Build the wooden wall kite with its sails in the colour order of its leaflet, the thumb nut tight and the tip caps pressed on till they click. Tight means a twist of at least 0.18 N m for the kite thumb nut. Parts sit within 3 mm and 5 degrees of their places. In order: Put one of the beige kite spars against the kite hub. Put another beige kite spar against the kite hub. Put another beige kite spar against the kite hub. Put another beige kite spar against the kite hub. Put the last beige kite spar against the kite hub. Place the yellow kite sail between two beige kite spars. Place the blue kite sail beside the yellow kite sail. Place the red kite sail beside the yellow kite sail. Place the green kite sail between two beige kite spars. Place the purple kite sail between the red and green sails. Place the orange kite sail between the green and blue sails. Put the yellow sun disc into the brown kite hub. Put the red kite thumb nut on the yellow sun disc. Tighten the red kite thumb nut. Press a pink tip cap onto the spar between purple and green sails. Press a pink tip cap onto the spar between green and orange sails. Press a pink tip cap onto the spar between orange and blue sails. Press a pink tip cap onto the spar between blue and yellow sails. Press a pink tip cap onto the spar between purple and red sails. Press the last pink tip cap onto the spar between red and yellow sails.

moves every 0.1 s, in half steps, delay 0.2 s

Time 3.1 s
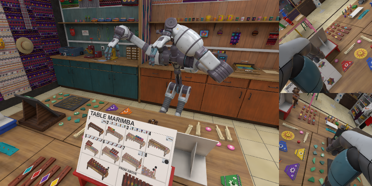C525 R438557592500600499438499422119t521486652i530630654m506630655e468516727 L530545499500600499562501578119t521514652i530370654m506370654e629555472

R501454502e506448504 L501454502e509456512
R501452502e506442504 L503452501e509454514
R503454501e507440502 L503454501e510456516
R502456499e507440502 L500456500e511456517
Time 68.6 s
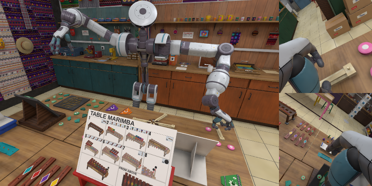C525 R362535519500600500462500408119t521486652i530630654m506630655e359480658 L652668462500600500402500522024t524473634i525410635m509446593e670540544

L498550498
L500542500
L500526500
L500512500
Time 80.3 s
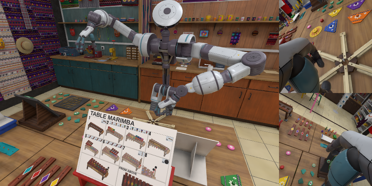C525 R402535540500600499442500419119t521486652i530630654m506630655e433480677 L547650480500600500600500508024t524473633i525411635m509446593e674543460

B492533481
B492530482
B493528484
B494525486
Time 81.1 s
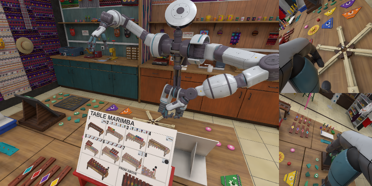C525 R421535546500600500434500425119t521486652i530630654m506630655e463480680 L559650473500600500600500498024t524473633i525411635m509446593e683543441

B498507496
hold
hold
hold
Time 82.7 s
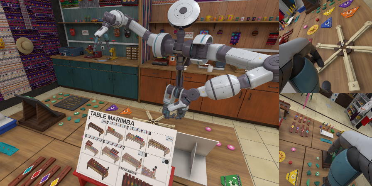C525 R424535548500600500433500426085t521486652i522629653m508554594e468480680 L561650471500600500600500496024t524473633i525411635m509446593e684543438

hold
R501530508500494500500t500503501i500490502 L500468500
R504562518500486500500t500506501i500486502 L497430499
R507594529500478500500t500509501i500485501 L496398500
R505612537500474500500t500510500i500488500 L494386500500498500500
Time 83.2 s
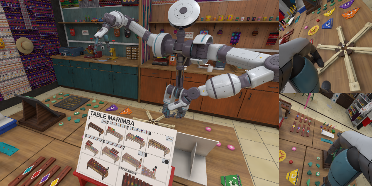C525 R424541549500600500437500423078t522489653i522620654m508554594e466486683 L561644471500600500600500496024t524473633i525411635m509446593e687541439

R507620536500474500500t500510500i500490500e484624542 L494404500e522466513
R509614531500474500500t500510500i500490496e504566533 L496434500
R511612528500474500500t500511500i501490490e516520526 L499466498
R511618530502472499500t500510499i502490485e517504521 L503488497
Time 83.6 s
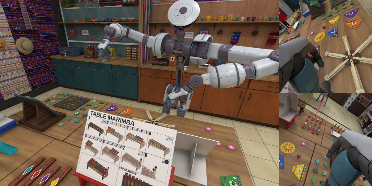C525 R426565556500600499452499412057t522502653i522605654m508554594e463508691 L560624471500600500600500497024t524473633i525411635m509446593e692534442

R510624526500472500500t500510494i502491485e505526513
R504628522500472500500t502511487i502491491e493542503
R493628505500470500500t502511482i501491497e477566490
R484628485500470500500t501509486i500497499e462604478
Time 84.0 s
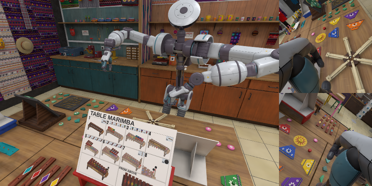C525 R428590562500600500471500404036t523517647i525591636m508554594e465513694 L561623471500600500600500497024t524473633i525411635m509446593e693534442

R480618463502474499500t500509493i500496500
R475590450501478502500t500509498i500497500
R478596442502478499500t500499503i500496499m500500499
R473590435500478500500t500494501i500499500
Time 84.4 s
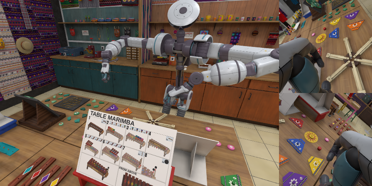C525 R424614556500600500491500400021t524529634i525585635m508554593e457541688 L560622471500600500600500497024t524473633i525411635m509446593e693534442

R469590430501478502500t500497499e482646419
R468594427501478502500t500504497
R467598423501476502500t500507499i500499500
R468600422501476502500t501505498i501493497m500500498
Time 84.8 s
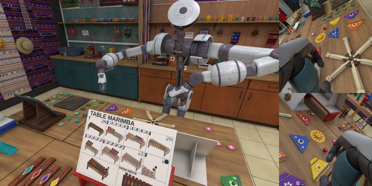C525 R418634542501600500508500400022t524527634i525584635m508554593e453573672 L561623471500600500600500497024t524473633i525411635m509446593e693534442

R469600424501476502500t500501500i500500499m500500501
R469598430499478503500t500501500i500501500m500500501e506584393 L500500500
R473590440499482503500t500501501i499504502
R483574460501488502500
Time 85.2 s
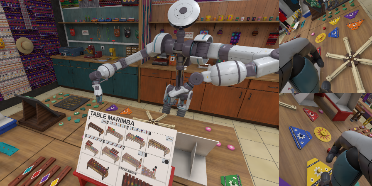C525 R410658524501600500527499404017t524532633i526582634m508554593e453594648 L560622471500600500600500497024t524473633i525411635m509446593e693534442

R490550480501494502500t500501500
R496524495
R498506501
hold
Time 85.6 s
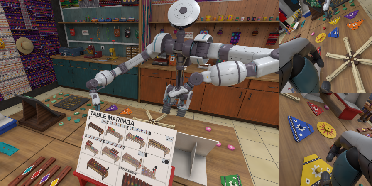C525 R409667520501600500531500405016t524533633i525584636m508554593e454600638 L560623471500600500600500497024t524473633i525411635m509446593e693534442

R500500500501500502500
hold
hold
R504520494
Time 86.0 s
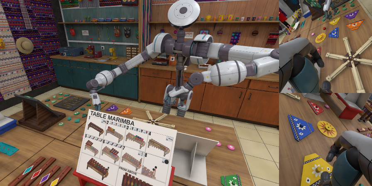C525 R409667520500600500531500405016t524533633i525584636m508554593e454600638 L560623471500600500600500497024t524473633i525411635m509446593e693534442

R511538489
R512550491
R503544497
R502534499
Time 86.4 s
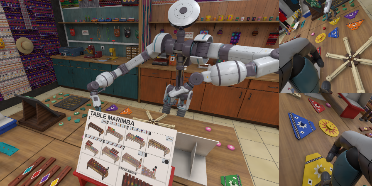C525 R410673519500600500531500405016t524533633i525584636m508554593e455603636 L561623471500600500600500497024t524473633i525411635m509446593e693534442

R501522502
hold
R500504500
hold
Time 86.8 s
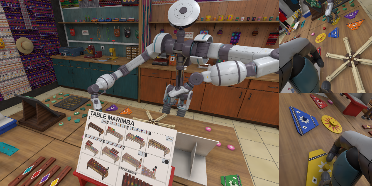C525 R410678519500600500531500405016t524533633i525584635m508554593e457605635 L560622471500600500600500497024t524473633i525411635m509446593e693534442

hold
Rt500502500i500498500
Rt500505500i501495500
hold
Ri501496501
Ri500496501
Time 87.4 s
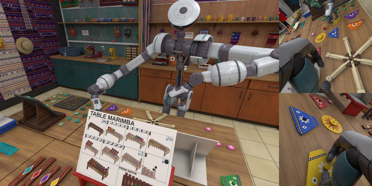C525 R410678518500600500531500405011t524536633i526580635m508554593e457605635 L561623471500600500600500497024t524473633i525411635m509446593e693534442

Rt500501500i500496501
Rt500502500i500495500
Rt500503500i501495500
Rt500501500i501495500
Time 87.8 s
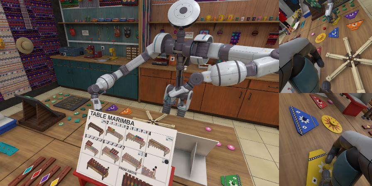C525 R410678518500600500531500405007t524538633i527576635m508554593e457605635 L561623471500600500600500497024t524473633i525411635m509446593e693534442

Rt500499500i500496501
Rt500501499i500499500
Rt500505497i500498498m500500497
Rt501508497i501496497m500499496
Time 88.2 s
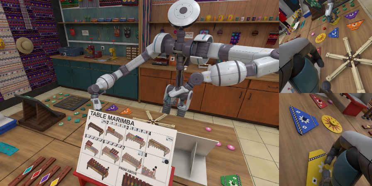C525 R410678518500600500531500405004t524538634i527571635m508554593e457605635 L561623471500600500600500497024t524473633i525411635m509446593e693534442

hold
R500496500t501508498i501495498m501500496
R502470499i501494498m501500496
R509440496500496500500m500500496
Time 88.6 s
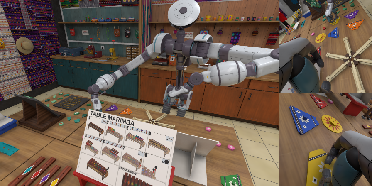C525 R410678519500600500531500405002t524540633i527571635m508553589e457605635 L560623471500600500600500497024t524473633i525411635m509446593e693534442

R540424483500482500500m500500496
R577432467500468500500
R604454452500456500500m500500496
R614472446501452497500e495506453
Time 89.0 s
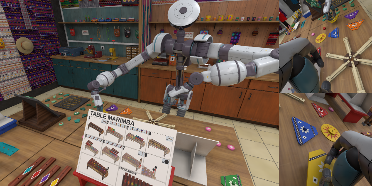C525 R418665515499600500542500409001t524541633i527571635m509554583e454602636 L560622471500600500600500497024t524473633i525411635m509446593e693534442

R622490443501450497500m500501497e499512441
R622496443501448497500
R624498444499448498500
R623500445499448498500t501506498m500501499
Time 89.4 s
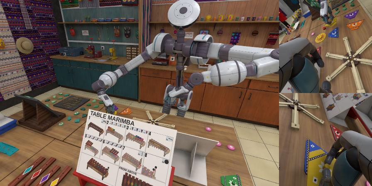C525 R443661504499600500571500430002t524541633i527571635m509554580e454604625 L560622471500600500600500497024t524473633i525411635m509446593e693534442

R623500445502448499500
R622498443502448499500
R622500443502450499500
R620500444501450497500
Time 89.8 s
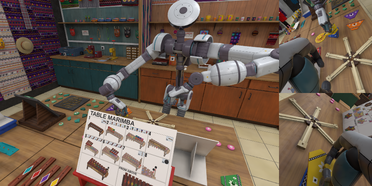C525 R468661493499600500592501461002t524541633i527571635m509555579e457608608 L560622471500600500600500497024t524473633i525411635m509446593e693534442

R621500446499450498500e526508398
R623500445500450500500
R623502445500450500500
R621506446502450499500
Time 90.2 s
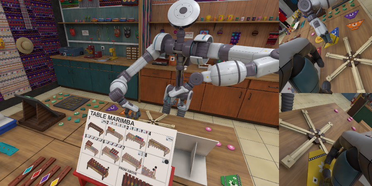C525 R494662481500600500600500497002t524541633i527571635m509555579e463611587 L560623471500600500600500497024t524473633i525411635m509446593e693534442

R614520451502452499500
R599532456500458500500
R564542472500474500500
R527542488500490500500
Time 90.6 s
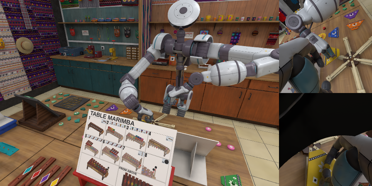C525 R517665471500600500595500531002t524541633i527571635m509555579e474612566 L561623471500600500600500497024t524473633i525411635m509446593e693534442

R504528499
hold
R498500501
hold
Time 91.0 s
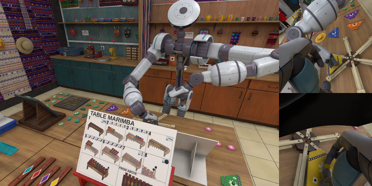C525 R521671469500600500593500535002t524541633i527571635m509555579e478613562 L560622471500600500600500497024t524473633i525411635m509446593e693534442

hold
hold
R500500500496500500500
R500502500492502501500
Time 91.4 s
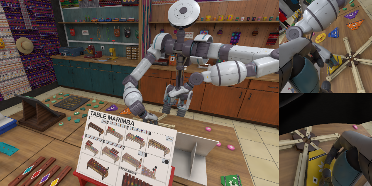C525 R521671469500600500594500535002t524541633i527571635m509555579e478613562 L561623471500600500600500497024t524473633i525411635m509446593e693534442

R500506500492504501500
R500508500494502500500
R500510500496500500500
R500512500
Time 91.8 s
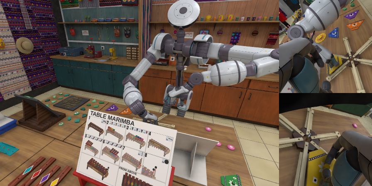C525 R521672469500600495594502534002t524541633i527571635m509555579e477614565 L560623471500600500600500497024t524473633i525411635m509446593e693534442

R501512504
R502508506
R501506504504500499500
R500508500509500496500
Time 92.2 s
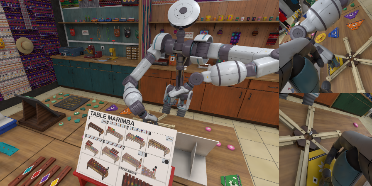C525 R521675469500600494594502534002t524541633i527571635m509555579e478615566 L560623471500600500600500497024t524473633i525411635m509446593e693534442

R501508497511500496500
R502506495509500496500
hold
hold
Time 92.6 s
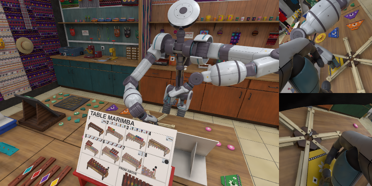C525 R521676469502600501594497534002t524541633i527571635m509555579e480615563 L560623471500600500600500497024t524473633i525411635m509446593e693534442

R500502500
hold
Rt501504498i501495497
Rt500501499i500498499
R500500500t500499500i500501500
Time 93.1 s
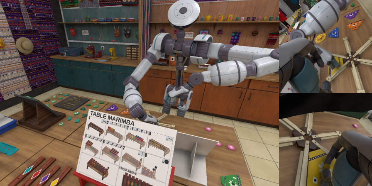C525 R521676469502600501594497534004t524540633i527572635m509555579e480615563 L560623471500600500600500497024t524473633i525411635m509446593e693534442

hold
Rt500499500i500501500
Ri500501500
R500498500t500497500i499503500
R500494500t501492502i499509500m500499504
R498484501t500491502i498511500m500499508
R494462502t500496500i499507500m500498509
R481440507501498502500t500500499m500500508e472476504
